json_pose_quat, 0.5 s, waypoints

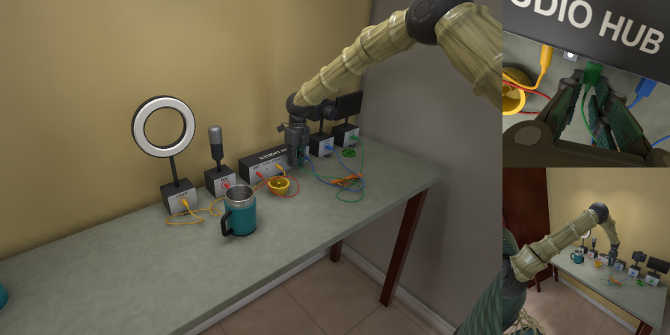R 905 -298 60, 1 0 -100, 4 -100 0, 19. Base. Camera 147 355 624, 74 -44 -51, -53 -85 -4
{"arm": {"position": [0.905, -0.298, 0.060], "rotation": [0.001, -1.000, -0.019, -0.003], "gripper": 0.019}, "base": [0.000, 0.000, 0.000]}

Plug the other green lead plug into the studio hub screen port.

{"arm": {"position": [0.911, -0.297, 0.059], "rotation": [-0.002, -1.000, -0.019, -0.005], "gripper": 0.000}, "base": [0.000, 0.000, 0.001]}
